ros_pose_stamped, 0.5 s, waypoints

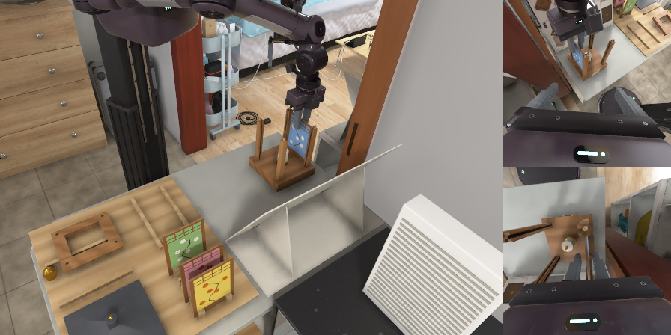R 529 58 165, -1 0 -100, 44 90 0, 22. L 410 201 267, 29 -58 -76, -90 -44 0, 110. Base. Camera 826 -838 814, -34 66 -67, 87 49 4
right_pose: {position: {x: 0.5294, y: 0.0585, z: 0.1651}, orientation: {x: -0.225, y: -0.974, z: 0.001, w: 0.005}}
right_gripper: {position: 0.0222}
left_pose: {position: {x: 0.4101, y: 0.2011, z: 0.2666}, orientation: {x: 0.798, y: -0.495, z: 0.292, w: 0.181}}
left_gripper: {position: 0.1100}
base: {forward: 0.0000, left: 0.0000, turn_left: 0.000}

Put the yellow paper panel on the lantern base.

right_pose: {position: {x: 0.5296, y: 0.0509, z: 0.2186}, orientation: {x: -0.233, y: -0.972, z: 0.001, w: 0.004}}
right_gripper: {position: 0.0282}
left_pose: {position: {x: 0.4106, y: 0.2011, z: 0.2668}, orientation: {x: 0.798, y: -0.495, z: 0.292, w: 0.181}}
base: {forward: 0.0000, left: 0.0001, turn_left: 0.000}
